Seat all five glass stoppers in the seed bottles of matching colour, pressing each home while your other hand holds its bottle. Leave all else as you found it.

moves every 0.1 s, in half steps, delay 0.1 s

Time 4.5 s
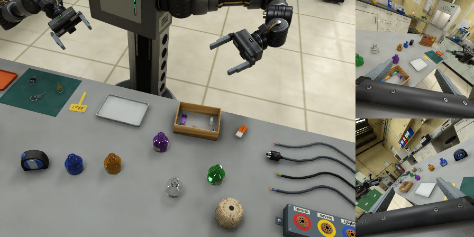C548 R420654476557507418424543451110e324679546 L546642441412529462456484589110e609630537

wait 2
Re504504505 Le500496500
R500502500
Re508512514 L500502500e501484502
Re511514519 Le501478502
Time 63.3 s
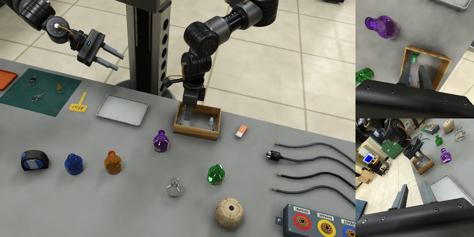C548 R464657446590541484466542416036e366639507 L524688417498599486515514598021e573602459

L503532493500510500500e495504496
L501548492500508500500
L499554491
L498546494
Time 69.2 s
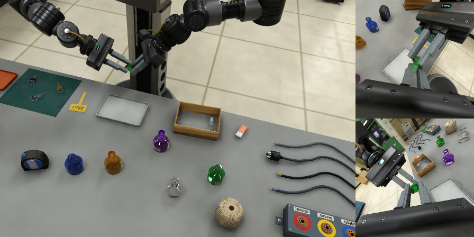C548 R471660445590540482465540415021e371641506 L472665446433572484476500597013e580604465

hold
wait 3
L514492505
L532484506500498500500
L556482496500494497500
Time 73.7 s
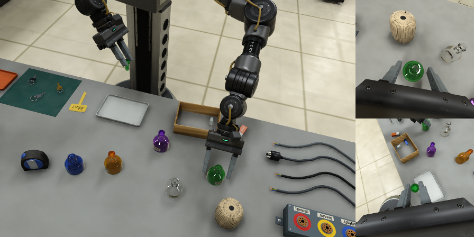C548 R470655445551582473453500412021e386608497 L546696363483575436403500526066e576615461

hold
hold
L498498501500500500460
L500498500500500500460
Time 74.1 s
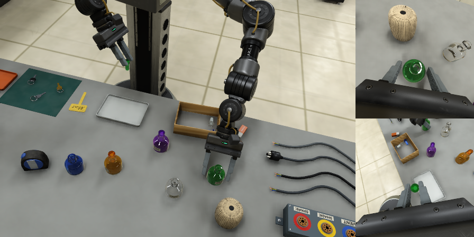C548 R470654445551582473453500412021e386608497 L546698363483574435403500525066e575617461

L500498500500500500460
L500500500500500500490
L498500501500500500490
L498498501500500500490
hold
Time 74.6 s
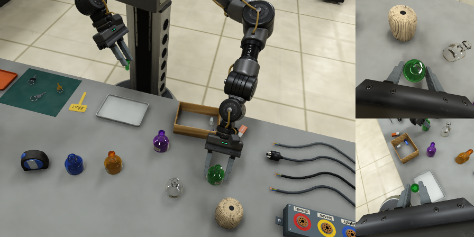C548 R470654445551582473453500412021e386608497 L546698363483574435403500525054e575617461

hold
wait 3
L500482500
L496462505500504500500
L482442520502512499500
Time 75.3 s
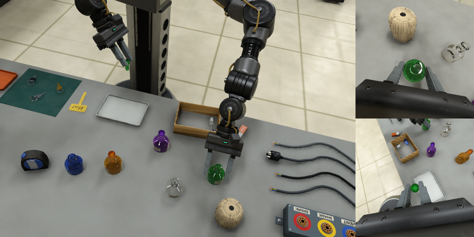C548 R470655445551582473453500412021e386608497 L545696363483574435403500526054e575616461

L465434540505522496500
L444448563506528495500
L427470580505532496500
Re498500501 L420484590506534498500e525486524
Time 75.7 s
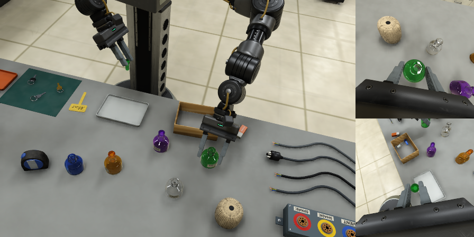C548 R470654445551582473453500412021e386608497 L537684373475577441409501541054e581611466

L420488590506534498500e520490520
L417490593504534499500e513494518
L418490594503534500500e511498515
L418488592503534500500e507496510
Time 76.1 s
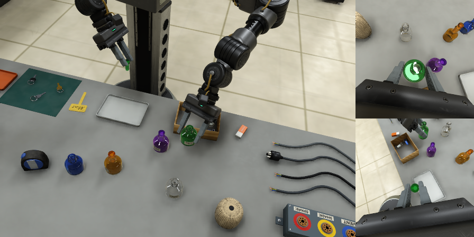C548 R470655445551582473453500412021e386608497 L520682392463579451421501561054e585609470

L419488593503534500500e504496505
L419490593501534502500e501498502
L418488594501534504500e497496500
L419488593501534504500
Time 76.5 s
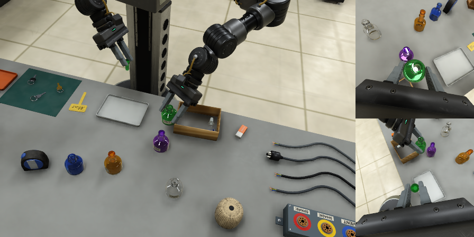C548 R470654445551582473453500412021e386608497 L504680411452579461438500578054e587608472

L418488594500536503500
L418488594498534504500
L420488590499532506500
L423488588499532506500
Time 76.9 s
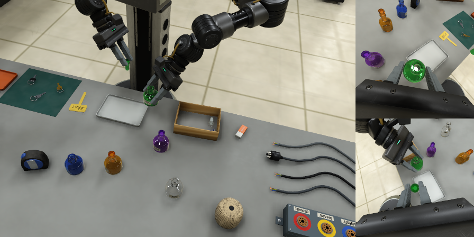C548 R470654445551582473453500412021e386608497 L487677430442577473458500591054e584608469

L432488579497530507500
L450492561499520506500
L468496538500510503500e481494484
L482496520
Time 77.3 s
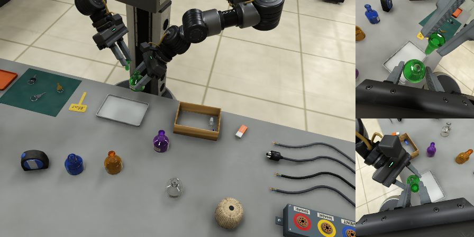C548 R470654445551582473453500412021e386608497 L474675445436575483475500597054e579608464

L491496511
L496498505
hold
hold
hold
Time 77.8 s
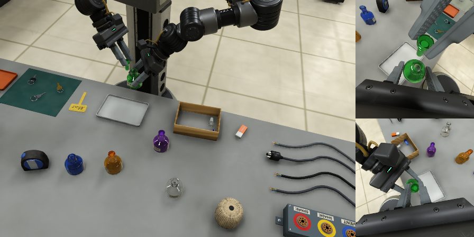C548 R470654445551582473453500412021e386608497 L472675447435574484476500597054e578607463

hold
hold
hold
L502500499
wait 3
R512500503
R525500507501500502500
